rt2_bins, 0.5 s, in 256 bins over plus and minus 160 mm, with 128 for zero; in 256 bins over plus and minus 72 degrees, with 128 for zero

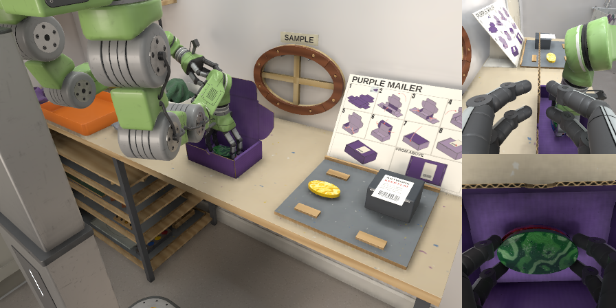R 524 1 41, 0 0 -100, 0 100 0, 86, tips 19 -53 146, 18 49 147, -18 47 147, -18 -48 147. L 607 93 264, -1 -91 -42, -100 0 3, 17, tips 18 16 146, 18 -17 146, -18 -16 147, -18 17 146. Base. Camera -288 -741 682, 65 56 -51, 63 -78 -7

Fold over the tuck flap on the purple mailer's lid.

0 125 128 117 128 117 128 35 128 120 128 128 138 128 128 140 128 128 117 128 128 123 125 128 128 128 255 128 122 128 128 134 128 128 134 128 128 123 128 128 128 128
